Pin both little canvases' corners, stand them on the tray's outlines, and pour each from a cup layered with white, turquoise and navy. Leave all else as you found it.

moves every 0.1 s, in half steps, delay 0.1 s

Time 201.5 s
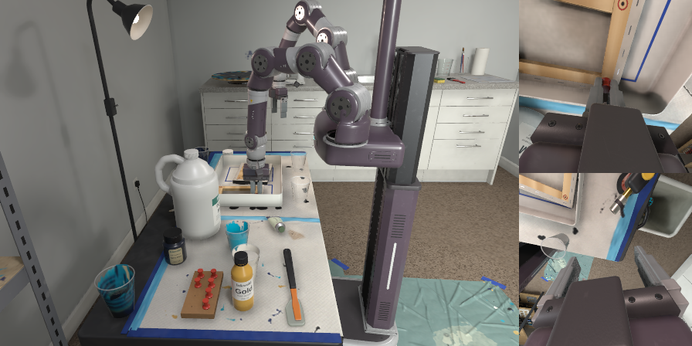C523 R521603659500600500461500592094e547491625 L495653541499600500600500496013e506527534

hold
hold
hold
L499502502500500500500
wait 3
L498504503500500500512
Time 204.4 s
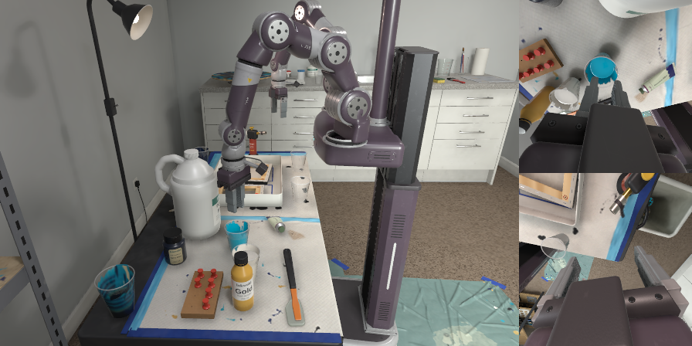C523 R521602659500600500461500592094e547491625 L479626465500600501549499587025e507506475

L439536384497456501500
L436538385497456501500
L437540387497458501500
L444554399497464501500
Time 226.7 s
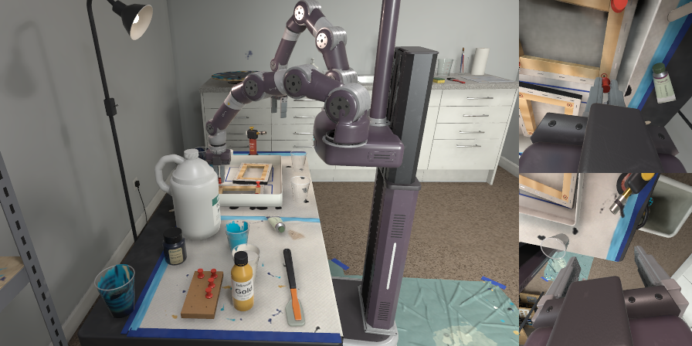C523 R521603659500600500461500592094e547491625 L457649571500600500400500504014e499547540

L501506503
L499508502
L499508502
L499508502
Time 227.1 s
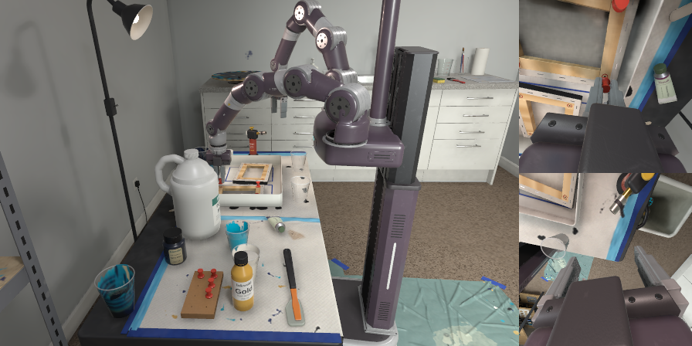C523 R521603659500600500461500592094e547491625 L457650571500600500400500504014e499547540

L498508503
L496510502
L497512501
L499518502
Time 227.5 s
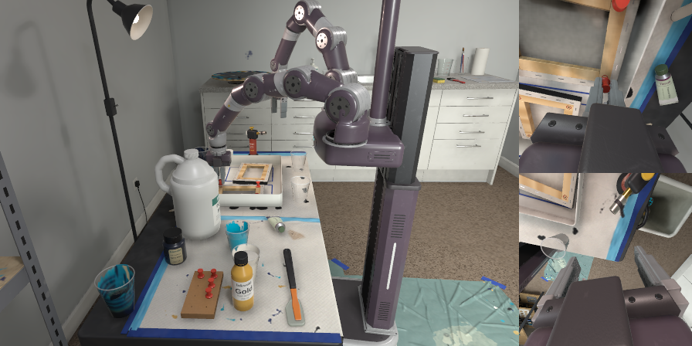C523 R521603659500600500461500592094e547491625 L457651571500600500400500504014e499548540

L499526502
L499532502
L499536502
L499538502
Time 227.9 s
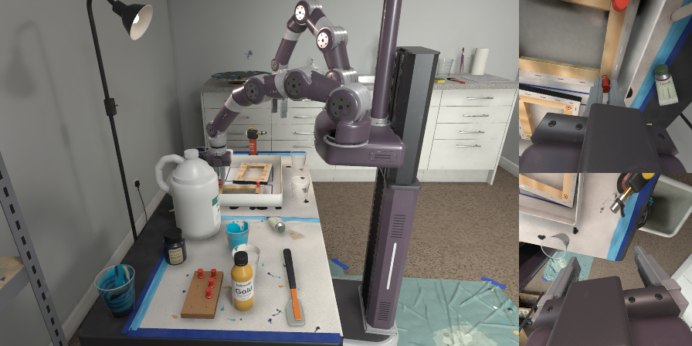C523 R522603659500600500461499592094e547491625 L457651571500600499400500504014e499550541

L500536500
L500528500
L500518500
hold
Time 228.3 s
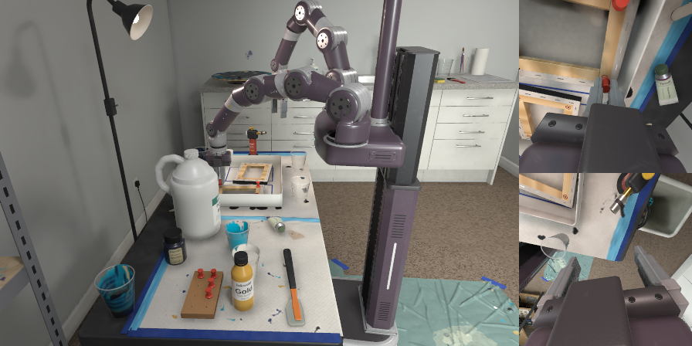C523 R521603659500600500461500592094e547492625 L457651571500600500400500504014e499550541

L500516500
hold
hold
L500510500
L500504500
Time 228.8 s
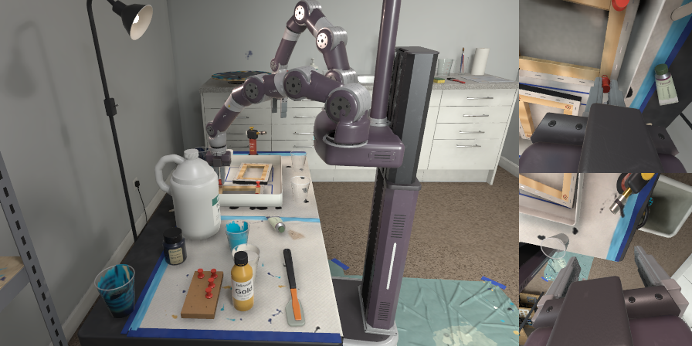C523 R521603659500600500461500592094e547491625 L457651571500600500400500504014e499549541

L500502500500500504500
L501502503499500509500
L501502503498500511500
L501504503498500508500
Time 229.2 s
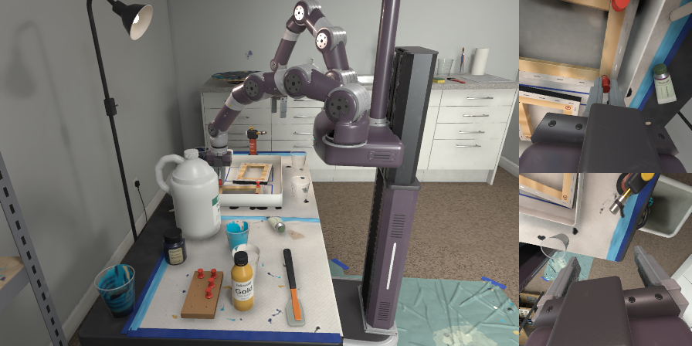C523 R521603659500600500461500592094e547491625 L457651571496600500400496504014e500547541

L499504502498500503500
hold
L497508501
L497510501
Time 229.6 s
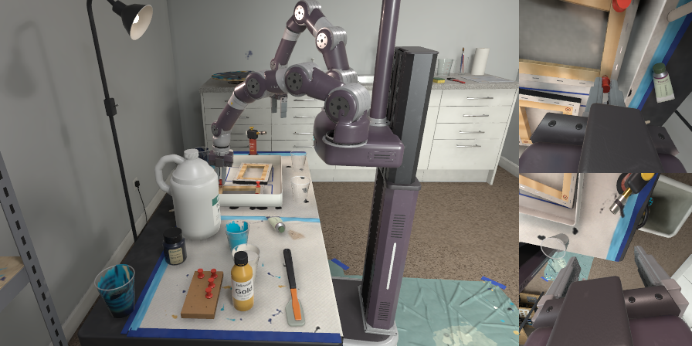C523 R521603659500600500461500592094e547491625 L458651571493600499400493504014e501546542

hold
hold
L499516502
L499524502
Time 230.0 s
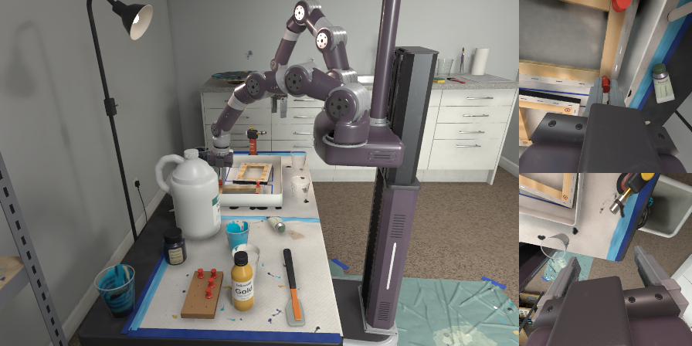C523 R521603659500600500461500592094e547491625 L457652571493600499400493504014e501547542

L500526500
L500528500500500500500
L500528500
L500522500
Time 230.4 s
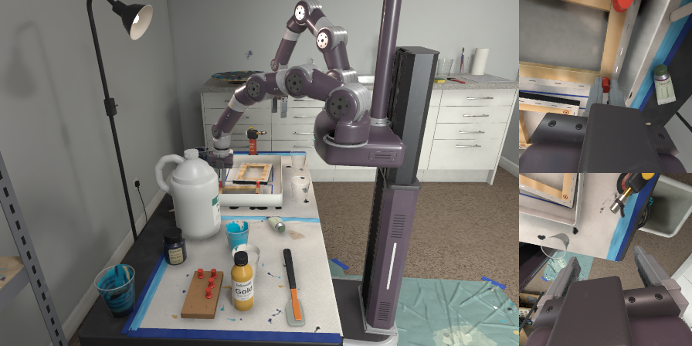C523 R521603659500600500461500592094e547491625 L457653571492600499400492504014e501548542

L500510500
L500502500
L500500500
hold
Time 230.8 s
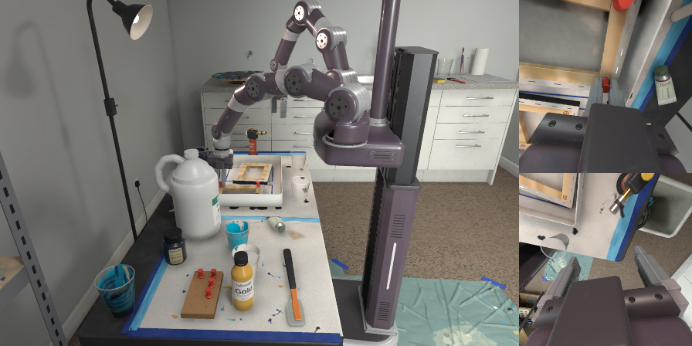C523 R521603659500600500461500592094e547491625 L458653571492600499400493504014e501547542

hold
hold
L498502503498500499512
hold
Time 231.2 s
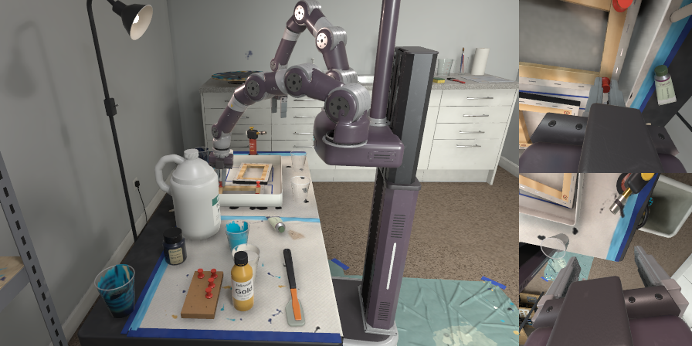C523 R521603659500600500461500592094e547491625 L458653571493600499400493504019e501547542

L499500502
L499488502
L500472500
L507452488500498500500
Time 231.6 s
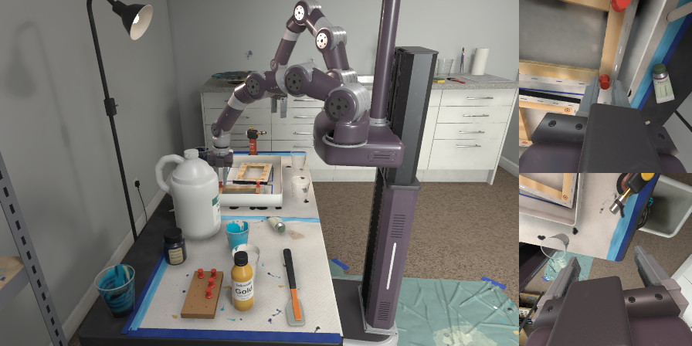C523 R521603659500600500461500592094e547491625 L458649571493600498400493504026e501544541

L515440472500494500500
L531448441500482500500
L548460412501472498500
L558468397502466497500
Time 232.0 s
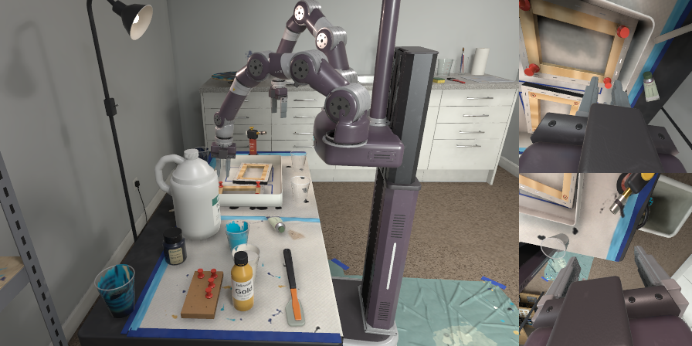C523 R521603659500600500461500592094e547491625 L465637558492600499401492492026e504526535

L559474391499464497500
L559476391499462497500
L561476392500462496500
L557476390499462497500
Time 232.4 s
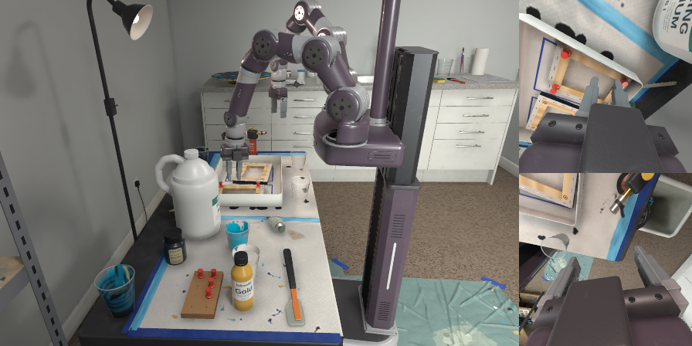C523 R521603659500600500461500592094e547491625 L476631537493600499406493468026e508514525

L554478388499462497500
L547482383499462497500
L536486379499460497500
Re502498497 L523492376500460496500e498478417
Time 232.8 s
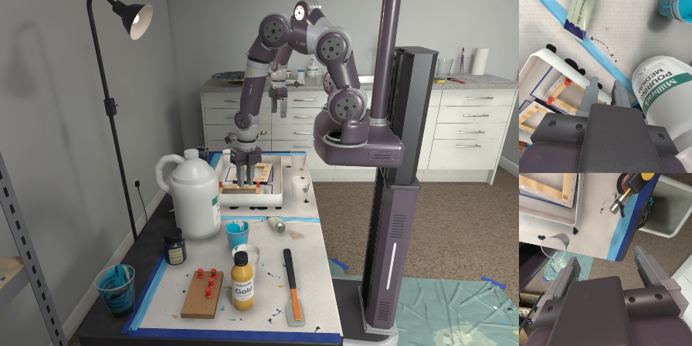C523 R521603659500600500461500592094e547491625 L488625508495600499421495439026e513503505

L511496373499460497500e496486414
L498502372499460497500
L488506373499462497500
L473512374499464497500
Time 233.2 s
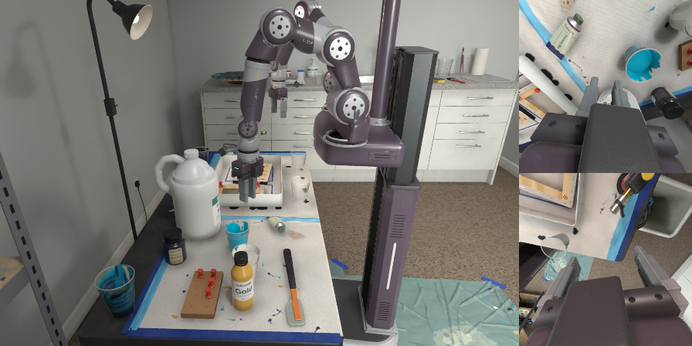C523 R521603659500600500461500592094e547491625 L489625484497600499440498420026e512501491

L462516377498464499500
L453520381498466499500
L449524383498468499500
L445526385498468499500
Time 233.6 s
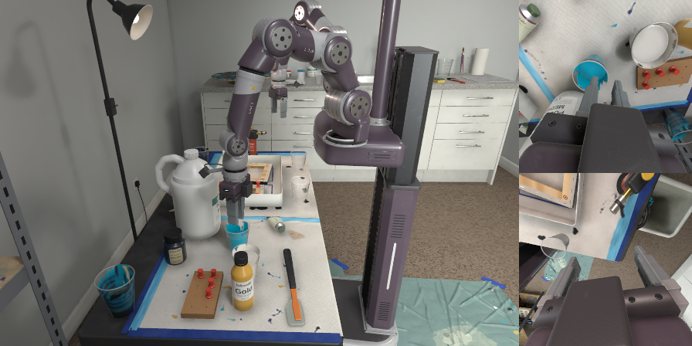C523 R521603659500600500461500592094e547491625 L481628458499600500462500407026e509507473

L445526385498468499500
L447528386498470499500
L449534390498472499500
L461550402497476501500
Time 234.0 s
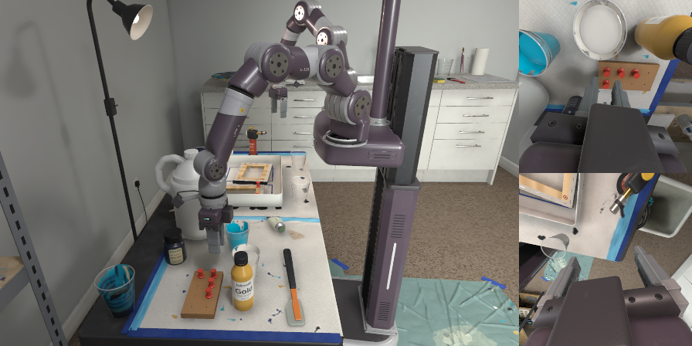C523 R521603659500600500461500592094e547491625 L469635430500600501487501401026e504524455

L476564420499484502500
L489558449499492502500
L498542473
L499524490
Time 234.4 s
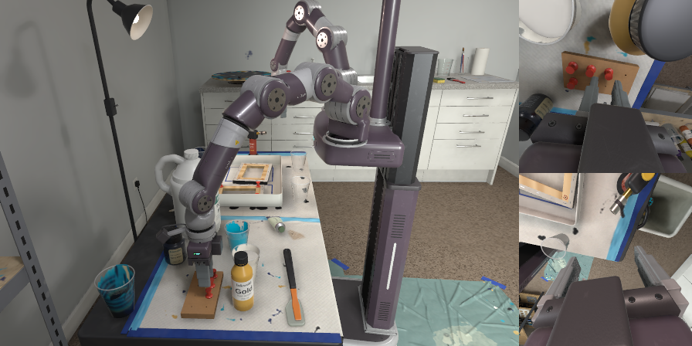C523 R521603659500600500461500592094e547491625 L466647418500600501495501400026e503539447

L498510499497500501500
hold
hold
L499516502
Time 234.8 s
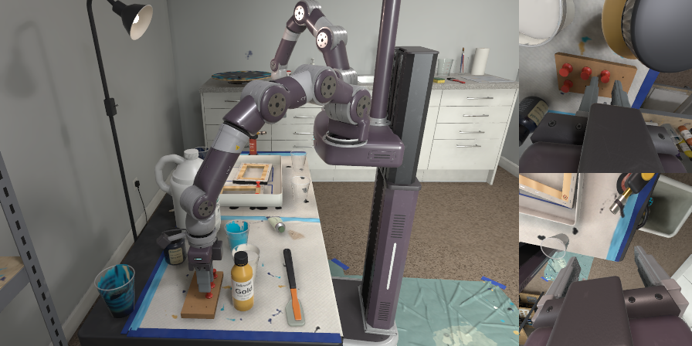C523 R521603659500600500461500592094e547491625 L466648417500600500495500400026e503539447

L499528502
L499534502
L497530501
L499520502
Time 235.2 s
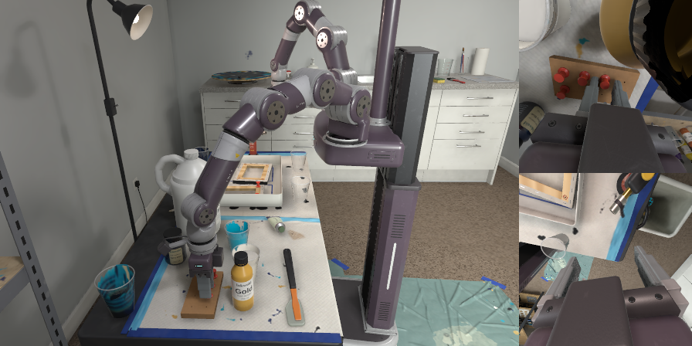C523 R521603659500600500461500592094e547491625 L466654417500600500495500400026e502545447

hold
hold
L499500502498500499475
hold
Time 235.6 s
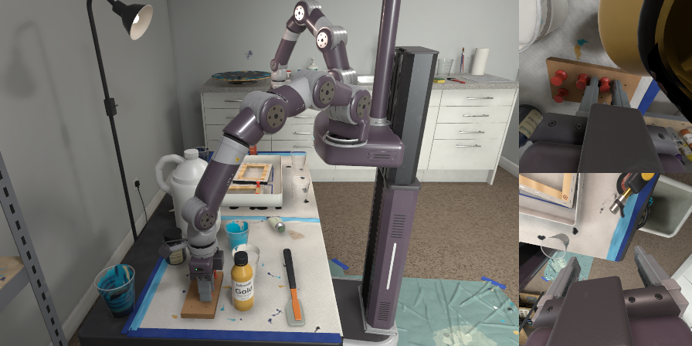C523 R521603659500600500461500592094e547491625 L466655417500600500495500400026e502546447

hold
hold
L498500503
L498484503
L500466504
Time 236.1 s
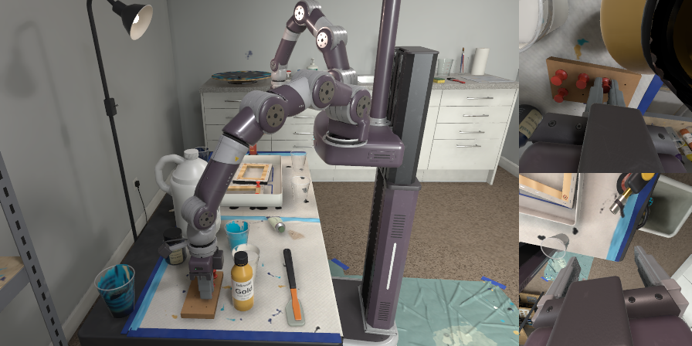C523 R521603659500600500461500592094e547491625 L466654417500600500495500400014e502545447

L505442519
L509426536500502500500
L520426556500512500500
L532436575501520498500
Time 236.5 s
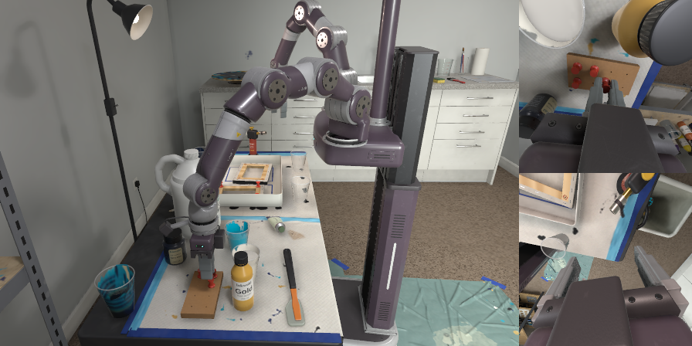C523 R521603659500600500461500592094e547491625 L468638424499600499491499400014e504527452

L539448587501526498500
L543458591502532497500
L542462593502534497500
L541464595503532499500
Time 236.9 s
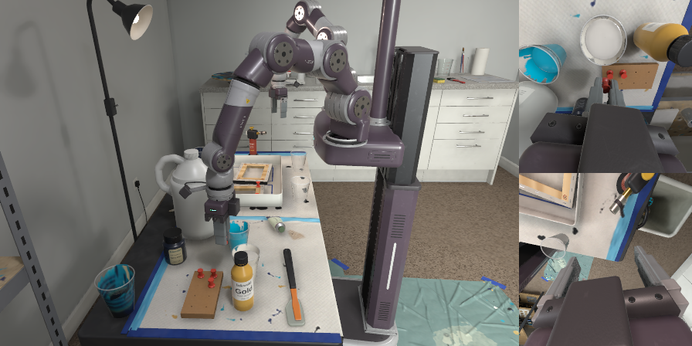C523 R521603659500600500461500592094e547491625 L476628441499600499472499404014e508514460

L542466598503532499500
L539470598501532498500
L534476602501534498500
L527480607502534497500
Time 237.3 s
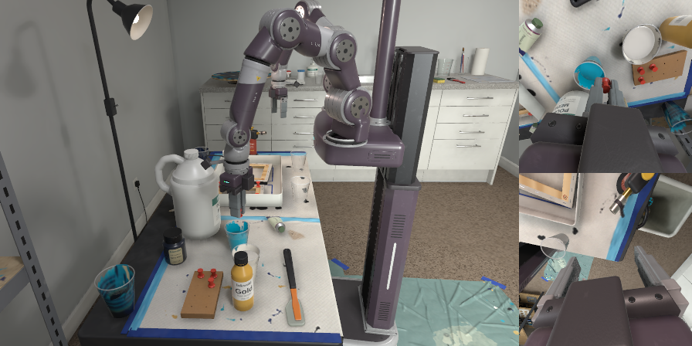C523 R521603659500600500461500592094e547491625 L486620464499600499447498416014e515500477

L520488610502532497500
L515494612503532499500
L507500612503530499500
L502506613503530499500
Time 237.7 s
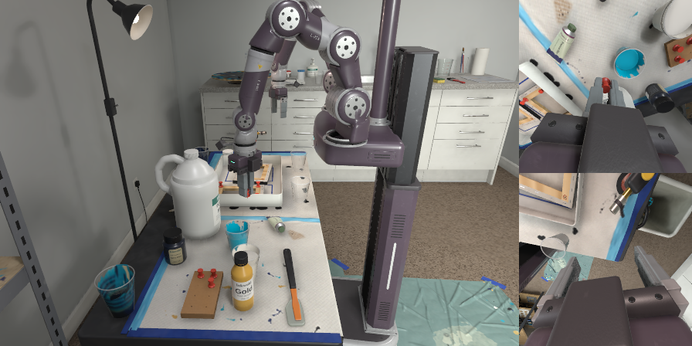C523 R521603659500600500461500592094e547491625 L489618488499600499428499431014e516496491

L495512614503528499500
L490518613503526499500
L487522611503526499500
L482524611502526501500
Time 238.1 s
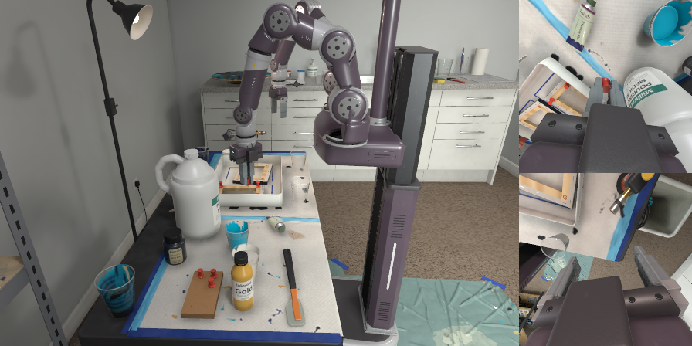C523 R521603659500600500461500592094e547491625 L488620509500600499417499445014e515498502

L482524611502526501500
L482526611503526499500
L481528610503524499500
L478528610503524499500
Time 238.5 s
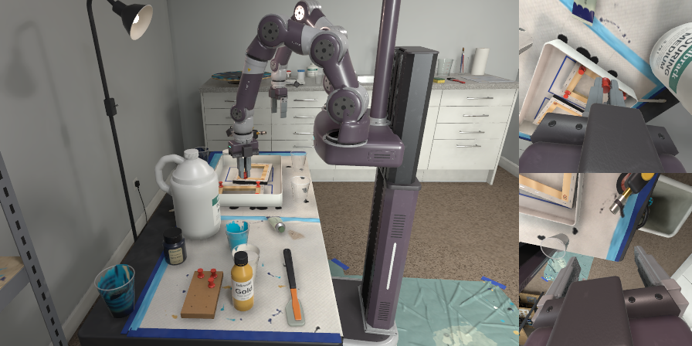C523 R521603659500600500461500592094e547491625 L485625532500600499407500462014e512504517

L481528610503524499500
L481526610502524501500
L481526610502526501500
L481528610502526501500
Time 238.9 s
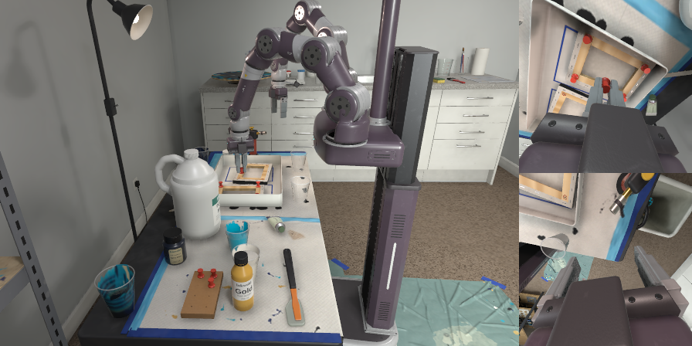C523 R521603659500600500461500592094e547491625 L481630555500600499402500480014e511513531

L481530610502524501500
L482532608503524499500
L483546597503522499500
L484558584502516501500
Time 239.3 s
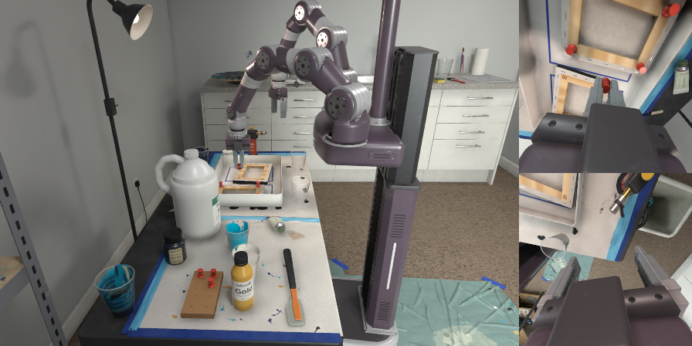C523 R521603659500600500461500592094e547491625 L477637578500600500400500498014e510526544

L490556559502510501500
L495546532
L496528514
hold
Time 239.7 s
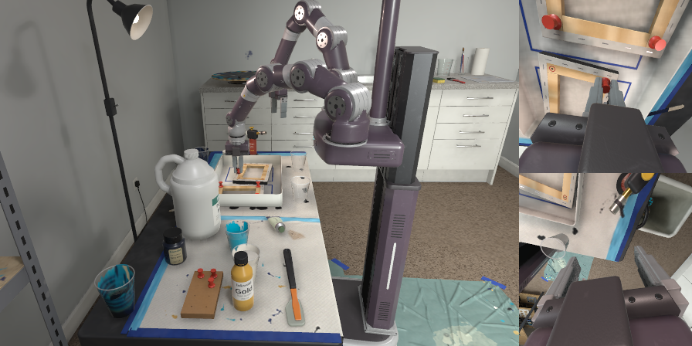C523 R521603659500600500461500592094e547491625 L475647588500600500400500504014e509542551

hold
hold
L499506506
L498508511
L499510518
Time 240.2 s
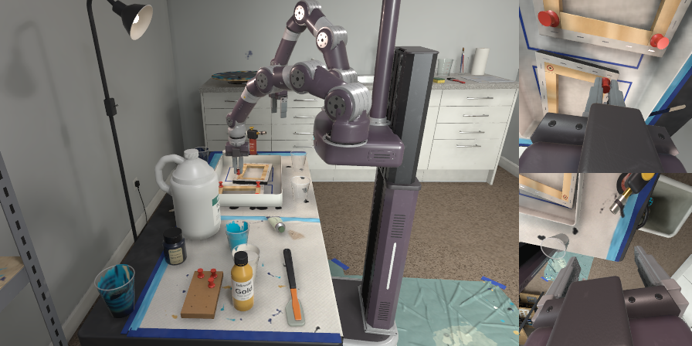C523 R521603659500600500461500592094e547491625 L475648589500600500400500504014e510544551

L497512524
L498512520
L497510512
hold
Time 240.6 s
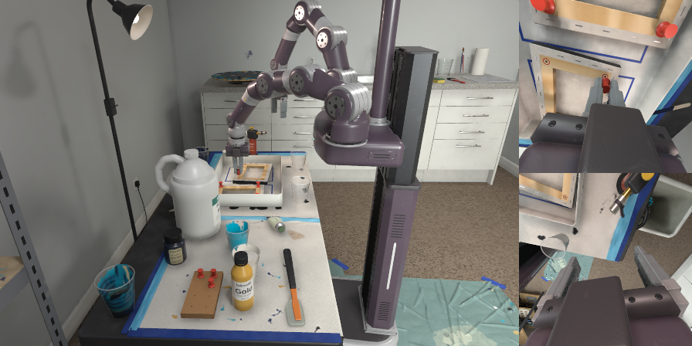C523 R521603659500600500461500592094e547491625 L475649592500600500400500504014e510548553

hold
hold
L499506502
hold
L497508501
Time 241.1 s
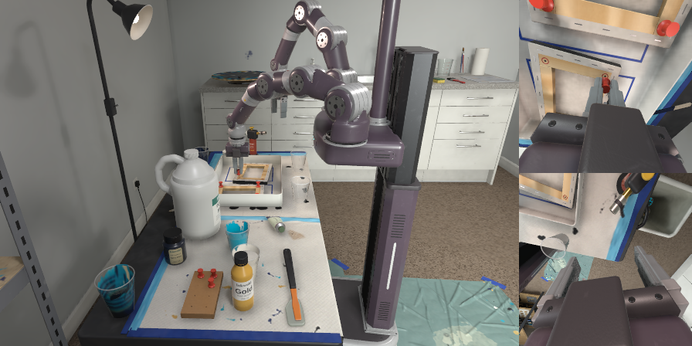C523 R521603659500600500461500592094e547491625 L475650592500600500400500504014e510548553

L497508501
L498508499
L498508499
L497508501
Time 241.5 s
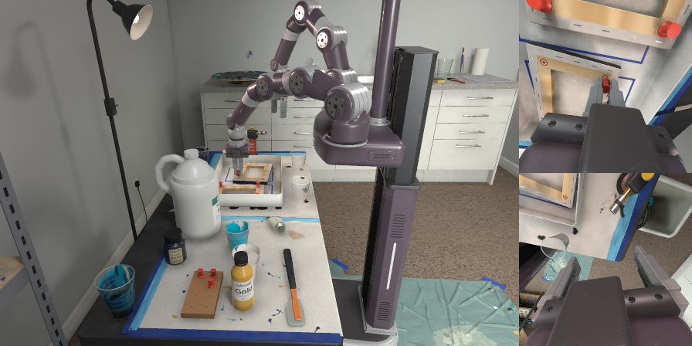C523 R521603659500600500461500592094e547491625 L475651592500600500400500504014e510549553

L498512503
L498518503
L499526502
L499528502
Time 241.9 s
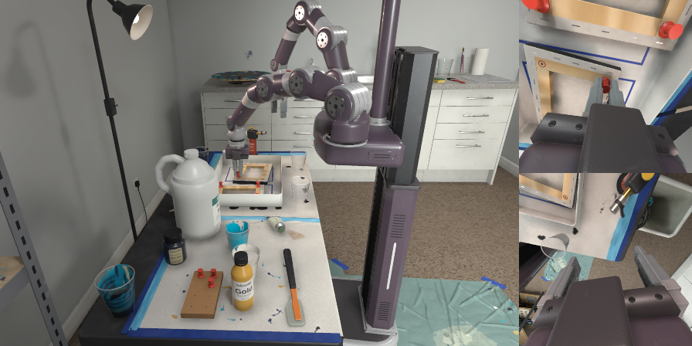C523 R521603659500600500461500592094e547491625 L475652592500600500400500504014e510551553

L499528502
hold
hold
L499512502
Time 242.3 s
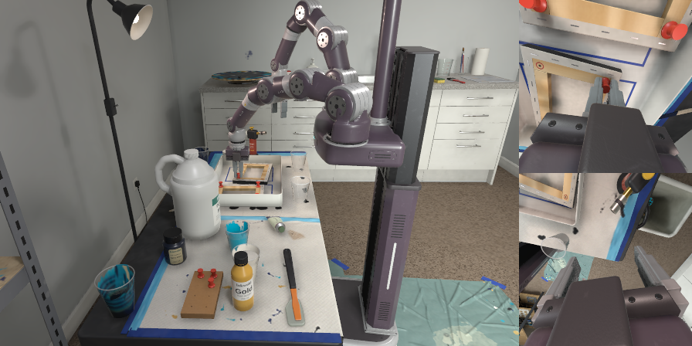C523 R521603659500600500461500592094e547491625 L475653592500600500400500504014e510553553

L499504502
L499502502
hold
hold
